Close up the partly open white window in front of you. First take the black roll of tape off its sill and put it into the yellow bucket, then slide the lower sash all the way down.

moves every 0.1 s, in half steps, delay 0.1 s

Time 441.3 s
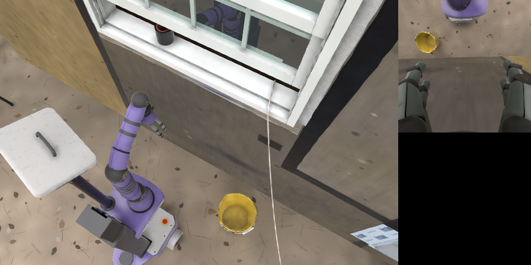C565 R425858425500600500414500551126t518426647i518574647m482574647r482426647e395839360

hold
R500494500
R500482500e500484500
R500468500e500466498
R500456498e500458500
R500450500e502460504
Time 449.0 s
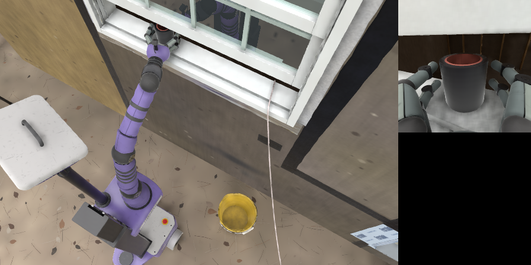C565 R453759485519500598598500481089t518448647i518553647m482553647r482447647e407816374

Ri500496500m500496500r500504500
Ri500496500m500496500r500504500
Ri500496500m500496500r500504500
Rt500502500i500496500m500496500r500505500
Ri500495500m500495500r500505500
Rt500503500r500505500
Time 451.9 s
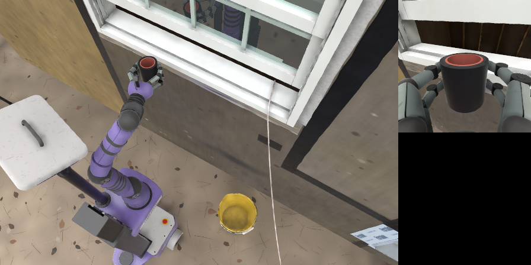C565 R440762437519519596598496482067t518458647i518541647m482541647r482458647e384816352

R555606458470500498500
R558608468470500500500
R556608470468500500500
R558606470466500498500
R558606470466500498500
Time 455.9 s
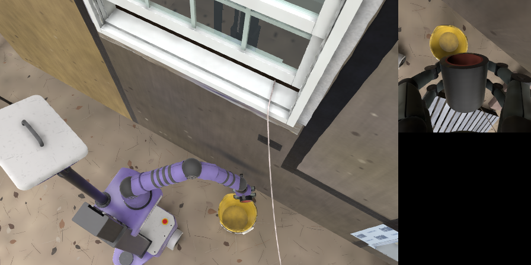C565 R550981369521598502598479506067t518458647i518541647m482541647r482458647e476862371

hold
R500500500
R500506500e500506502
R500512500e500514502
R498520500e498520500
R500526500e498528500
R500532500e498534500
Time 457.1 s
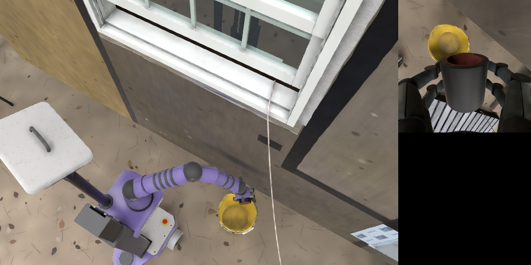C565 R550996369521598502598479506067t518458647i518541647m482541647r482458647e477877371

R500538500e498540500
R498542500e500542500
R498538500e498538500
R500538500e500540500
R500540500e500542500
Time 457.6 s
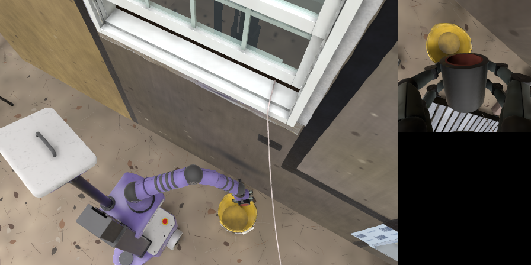C565 R550999369521598502598479506067t518458647i518541647m482541647r482458647e477888371

R500542498e500544500
R500542500e500544500
R500540500e500542500
R500536500e498538500
R500540500e500540500
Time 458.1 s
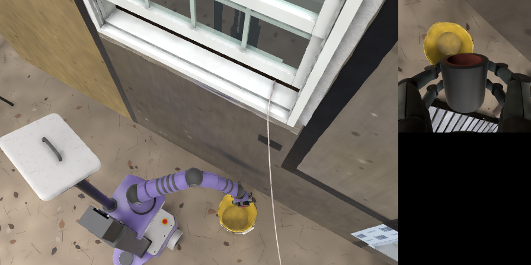C565 R550999369521598502598479506067t518458647i518541647m482541647r482458647e477900371

R500540500e500540500
R500538500e500540500
R500540500e500540500
R500536500e498538500
R500538500e498538500
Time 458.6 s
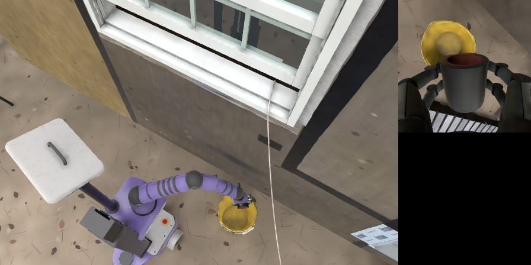C565 R550999369521598502598479506067t518458647i518541647m482541647r482458647e477912371

R498538500e498540502
R498544500e500542502
R500540500e500542500
R500540498e500542500
R500538500e500540500
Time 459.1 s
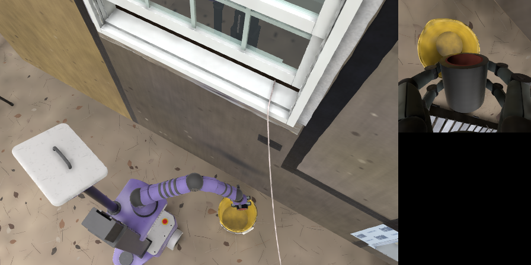C565 R550999369521598502598479506067t518458647i518541647m482541647r482458647e477923371

R500538500e500540500
R500540500e500542500
R500542500e500542500
R500538500e500538500
R500536500e500536500
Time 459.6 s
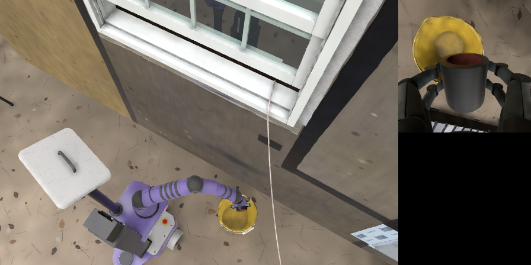C565 R550999369521598502598479506067t518458647i518541647m482541647r482458647e477934371

R500534500e498536500
R500538500e500540500
R500538500e500538500
R498534500e500536500
R498528500e496532500
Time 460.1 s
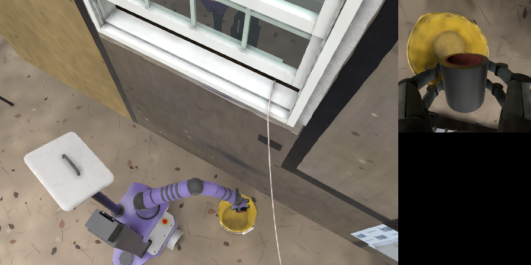C565 R550999369521598502598479506067t518458647i518541647m482541647r482458647e477945371

R500522500e496528500
R500514500e498520500
R500508500
hold
hold
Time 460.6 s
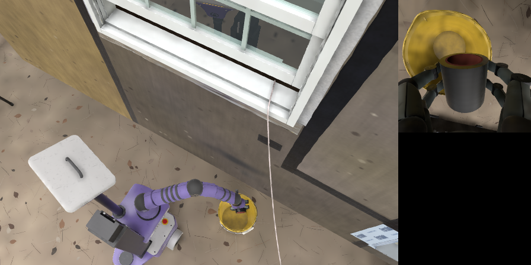C565 R550999369521598502598479506067t518458647i518541647m482541647r482458647e476951371

hold
R495522492500502502500
R493546486498502504500
R491564483498502506500
R491574481498504506500
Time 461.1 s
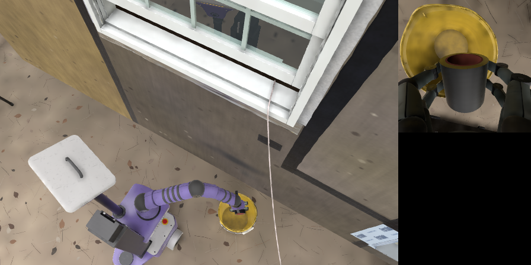C565 R549999367519598501598481506067t518458647i518541647m482541647r482458647e478954371

R491588481500504506500
R493596484500504506500
R495600490
R496604496
R498604496
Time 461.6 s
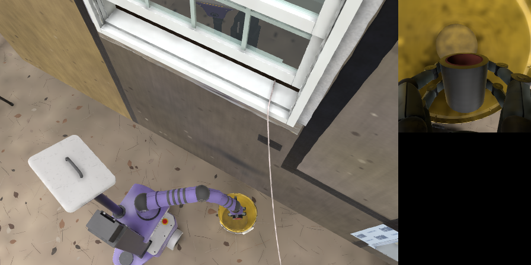C565 R547999364514599500599486503067t518458647i518541647m482541647r482458647e485973368

R500604498
R500604500
R500604502
R500598500
R500592500
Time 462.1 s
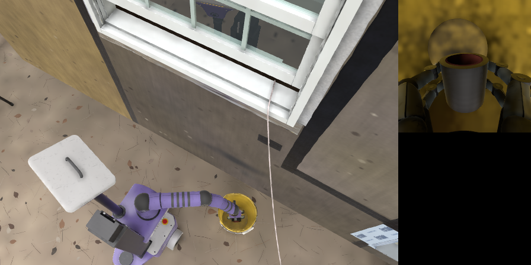C565 R546999363514599500599486503067t518458647i518541647m482541647r482458647e488999367

R500582500
R500570500
R500556500
R498546500
R500532500
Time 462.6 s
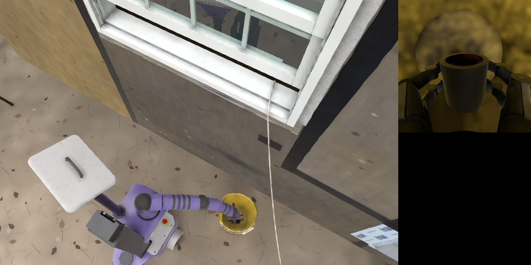C565 R546999363514599500599486503067t518458647i518541647m482541647r482458647e484999366

R500520500
R502508500
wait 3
R498502500t500509499i500486499m500486499r500514499
Rt500500501i500499500m500499500r500500501
Rt500499500i500501500m500501500r500499500
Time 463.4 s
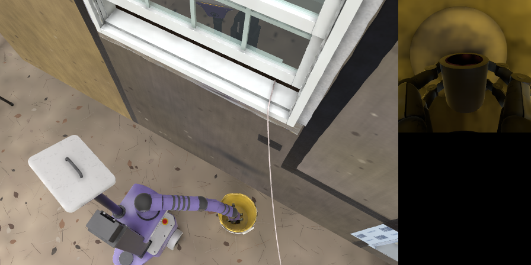C565 R546999363514599500599486503067t518458647i518541647m482541647r482458647e482999365

Rt500499500i500502500m500502500r500499500
Rt500498500i500502500m500502500r500499500
Rt500498500i500502500m500502500r500498500
R500500500t500492500i500508500m500508500r500491500
Rt500489500i500512500m500512500r500488500
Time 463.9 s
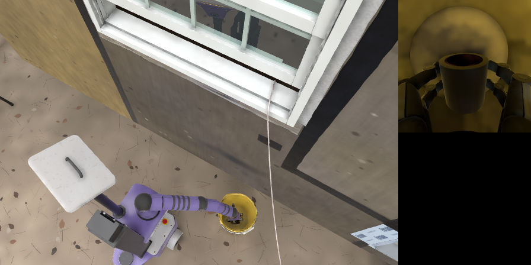C565 R546999363514599500599486503074t518455647i518544647m482544647r482455647e482999365

Ri500510500m500510500r500491500
hold
hold
hold
hold
hold
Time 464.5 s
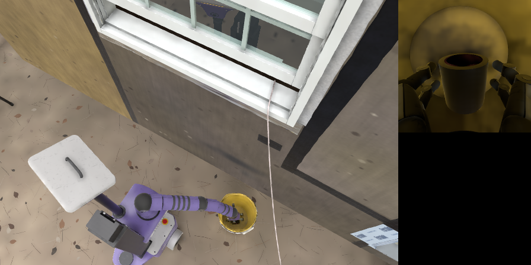C565 R546999363514599500599486503095t518444647i518555647m482555647r482445647e481999365

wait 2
R500498500
R500494500
R500488500e498490500
R500480500e496486500
R500474500e498478500
R500470500e500470500
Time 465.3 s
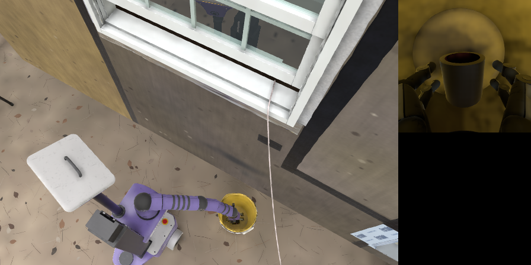C565 R546999363514599500599486502095t518444647i518555647m482555647r482445647e481999366

R500462500e500464500
R500456500e500456500
R500450500e502450500
R500446498e506442502
R500450500e504448502
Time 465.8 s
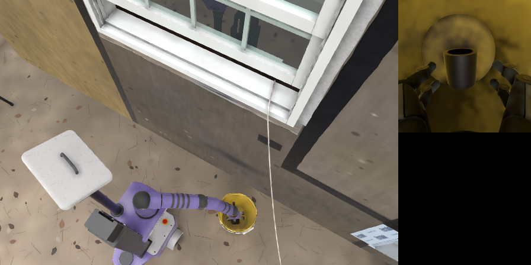C565 R546999363514599500599486503095t518444647i518555647m482555647r482445647e482999366

R498456500e500456500
R500456500e500458500
R500456500e500458500
R500454500e500456500
R500454500e500456500
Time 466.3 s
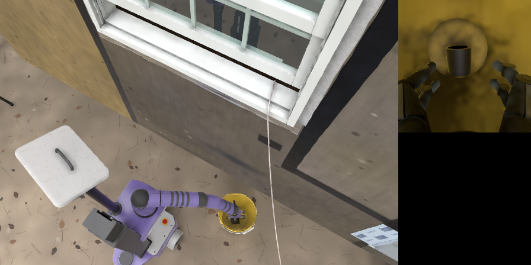C565 R546999363514599500599486503095t518444647i518555647m482555647r482445647e482999366

R500454500e500456500
R500456500e500458500
R500456500e500456500
R500458500e500460500
R500456500e500458500
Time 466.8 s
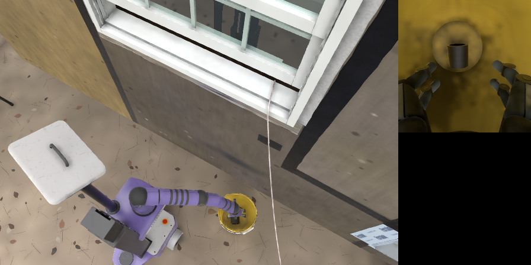C565 R546999363514599500599486503095t518444647i518555647m482555647r482445647e482991366

R500458500e500460500
R500460500e500462500
R498458500e500458500
R500456500e500458500
R500456500e500458500
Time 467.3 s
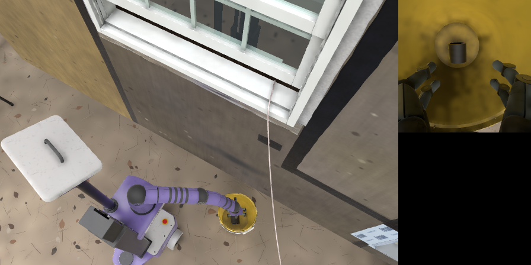C565 R546999363514599500599486503095t518444647i518555647m482555647r482445647e482980366

R500456500e500456500
R500456500e500458500
R500456500e500458500
R500456500e500458500
R500456500e500458500
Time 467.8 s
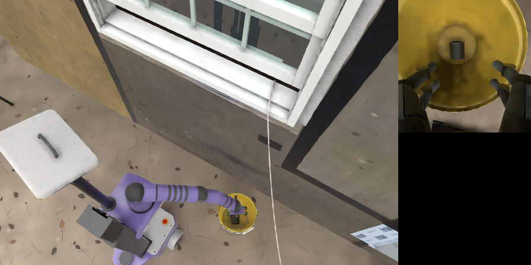C565 R546999363514599500599486503095t518444647i518555647m482555647r482445647e482968366

R500456500e500458500
R500456500e500458498
R498456500e500456500
R498454500e502454500
R500454500e500456500
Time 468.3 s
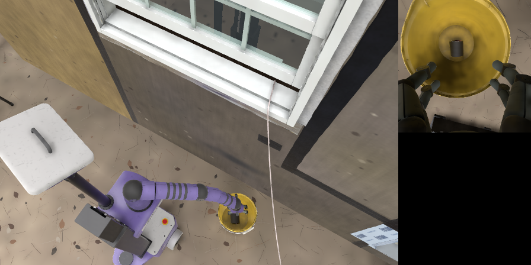C565 R546999363514599500599486503095t518444647i518555647m482555647r482445647e482956366

R500456498e500458500
R500456500e500458500
R500456500e500458500
R500456500e500458500
R500456500e500458500
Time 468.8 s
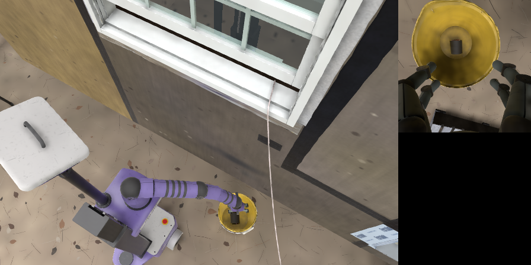C565 R546999363514599500599486503095t518444647i518555647m482555647r482445647e482943366

R500458500e498462498
R500464500e496470498
R498472500e494478498
R500476500e498478500
R500482500e502482500
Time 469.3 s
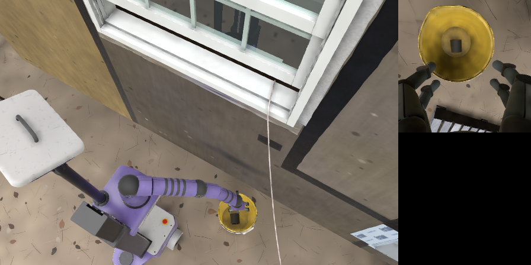C565 R546999363514599500599486503095t518444647i518555647m482555647r482445647e481934366

R500490500e500490500
Re500496500
hold
hold
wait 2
R500496500
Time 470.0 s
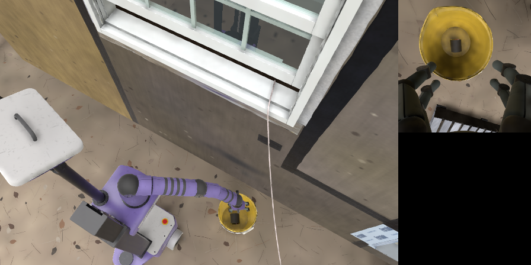C565 R546999363514599500599486503095t518444647i518555647m482555647r482445647e481932366

R500484500e500486500
R500468500e500472500
R500456500e500458500
R498452500e502450500
R500450500e502450500
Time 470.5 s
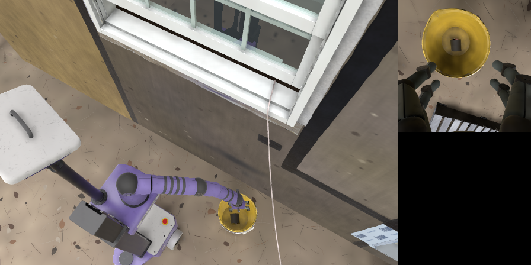C565 R546999363514599500599486503095t518444647i518555647m482555647r482445647e481926366

R500458500e498462498
R500474500e498476498
hold
hold
hold
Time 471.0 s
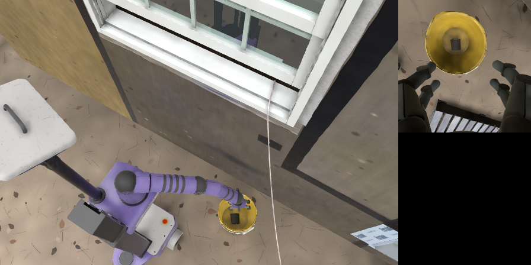C565 R546999363514599500599486503095t518444647i518555647m482555647r482445647e481917365

hold
hold
R492462505502500500500
R485422511506500500500
R477388520508500499500
R469378522510500499500
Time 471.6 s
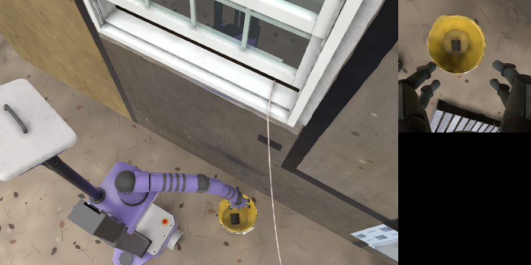C565 R545999365515599502599485502095t518444647i518555647m482555647r482445647e486904365

R470366524512500499500
R468362524514500499500
R468360524516500499500
R468360524516500501500
R468360524518500501500
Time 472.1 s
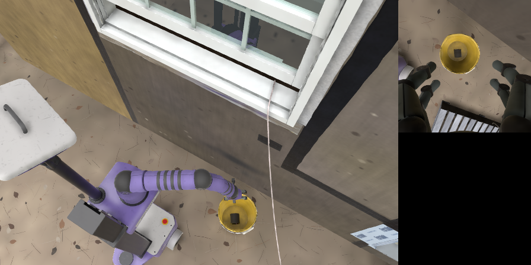C565 R536996372517598514598483500095t518444647i518555647m482555647r482445647e486862358

R468360524518500499500
R467360522520500499500
R468360524520502499500
R470362524520502499500
R468362524522502501500
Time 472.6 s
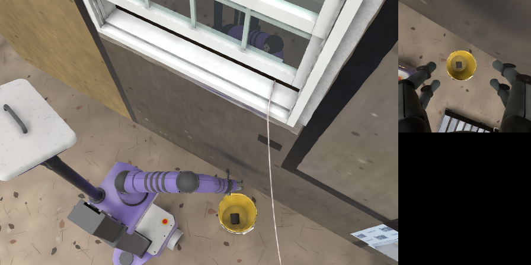C565 R527958379520593530598481496095t518444647i518555647m482555647r482445647e471830346

R467362522522502501500
R469360522522500499500
R470362524524500498500
R470364524524502498500
R470362524524502498500
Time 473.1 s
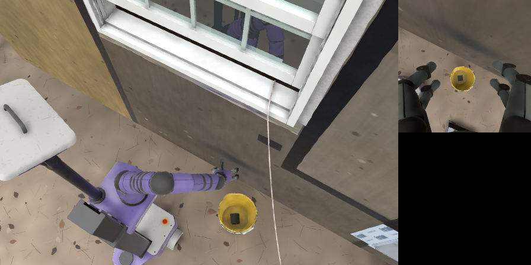C565 R518920386522585547598480491095t518444647i518555647m482555647r482445647e448808339

R468360526524502498500
R470360524526502500500
R470362524526500500500
R472360524526500498500
R472358526526502498500
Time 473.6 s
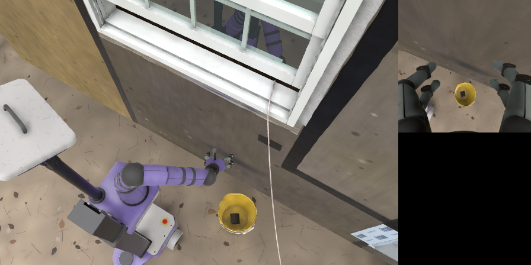C565 R510882393524573564597481485095t518444647i518555647m482555647r482445647e423794345

R470360524526502498500
R472360524526502498500
R472360524526502498500
R470358524526502498500
R470358524526500498500
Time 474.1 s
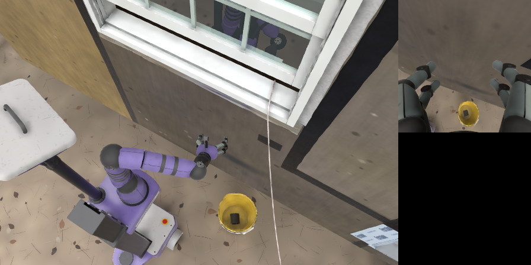C565 R501844401528557578596483478095t518444647i518555647m482555647r482445647e403789361

R470358524526500500500
R470358524524502500500e472502536
R470356524524502498500e476504534
R468358524524500498500e481504521
R469358522524500498500e487502511
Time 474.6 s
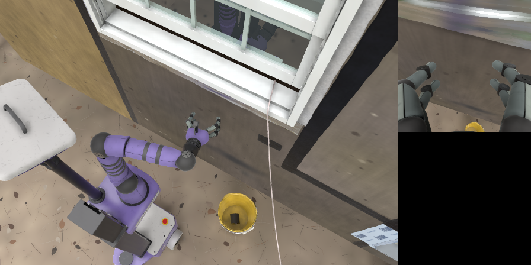C565 R492805408530539587596488473095t518444647i518555647m482555647r482445647e393790373

R469356522524502498500e490500505
R468358524522502501500e496500500
R468358524522500501500e502500496
R468358526522502499500
R462362537520508499500
